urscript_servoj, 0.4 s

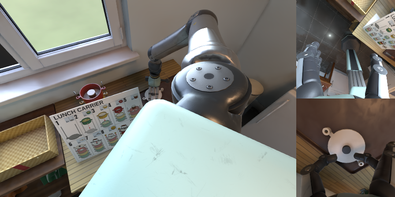R joints 75 76 -124 77 -43 6 -20, 362 -618 837, -1 -1 -100, -41 91 0, 39, tips 0 -29 129, 23 101 131, 0 27 131, -23 99 132. L joints 149 32 -124 115 -72 44 -105, 452 177 1317, 0 0 -100, 0 -100 0, 126, tips 0 76 145, 23 -74 147, 0 -74 147, -23 -74 147. Torso joints 881. Base. Head -60 54. Camera 91 -65 1598, 29 -51 -81, -87 -50 0
servoj([1.3172, 1.3321, -2.1625, 1.3429, -0.7452, 0.1005, -0.3456]) # right
rq_move(177) # right
set_thumb([0.000, -0.029, 0.129]) # right
set_index([0.023, 0.101, 0.131]) # right
set_middle([0.000, 0.027, 0.131]) # right
set_ring([-0.023, 0.099, 0.132]) # right
servoj([2.5926, 0.5615, -2.1697, 2.0031, -1.2490, 0.7608, -1.8363]) # left
rq_move(0) # left
set_thumb([0.000, 0.076, 0.145]) # left
set_index([0.023, -0.074, 0.147]) # left
set_middle([0.000, -0.074, 0.147]) # left
set_ring([-0.023, -0.074, 0.147]) # left
set_torso([0.881])
set_base([0.000, 0.000, 0.0000])
set_head([-1.0458, 0.9441])

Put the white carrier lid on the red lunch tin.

servoj([1.2084, 1.2531, -2.1618, 1.2668, -0.6381, 0.1218, -0.2983]) # right
set_index([0.023, 0.103, 0.128]) # right
set_ring([-0.023, 0.102, 0.129]) # right
